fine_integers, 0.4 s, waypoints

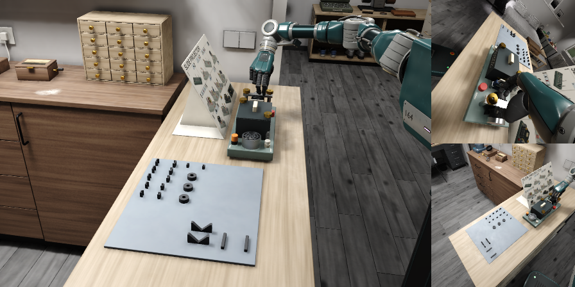R 313 -624 127, 1 0 -100, 49 87 0, 32, tips 15 23 124, 24 70 125, 6 69 124, -10 40 66, -22 39 59. Base. Camera 672 781 695, -11 -87 -49, -99 12 2
31276,-62367,12703,7915,30285,28,3163,1505,2299,12416,2352,7007,12501,589,6918,12431,-1033,4047,6604,-2181,3858,5933,0,0,0

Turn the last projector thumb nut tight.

26857,-60319,12842,7941,30217,17,3255,1646,2438,12442,2353,7077,12499,596,6979,12492,-1041,4040,6535,-2135,3860,5919,-8,-6,-7
